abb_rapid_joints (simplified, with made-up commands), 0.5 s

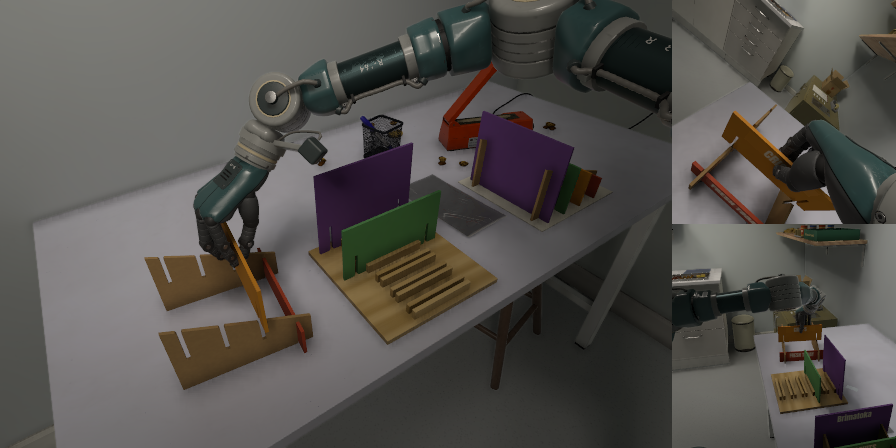R joints 101 41 -119 73 -41 44 126, 642 -141 139, 0 6 -100, 44 89 5, 0, tips 16 38 125, 22 54 126, 5 53 124, -13 49 121, -28 50 109. Torso joints 630. Base. Camera 293 201 544, 37 -70 -61, -89 -45 -4
MoveAbsJ [101.0,40.9,-118.6,73.0,-40.9,44.3,125.6], v10, fine, tool0;
g_MoveTo 0.4;
Set_thumb [16.1,37.9,124.7];
Set_index [21.9,54.1,126.4];
Set_middle [4.6,52.6,124.5];
Set_ring [-12.6,48.8,121.4];
Set_little [-28.0,50.0,109.4];
Set_torso [629.9];
Set_base [0.0,0.0,0.0];

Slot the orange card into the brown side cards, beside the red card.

MoveAbsJ [100.0,40.5,-118.8,72.4,-41.2,43.9,125.2], v30, fine, tool0;
g_MoveTo 0.5;
Set_thumb [16.5,51.4,120.0];
Set_index [20.4,44.0,123.1];
Set_middle [4.6,51.2,123.8];
Set_ring [-12.1,46.1,120.4];
Set_little [-27.9,50.0,109.4];
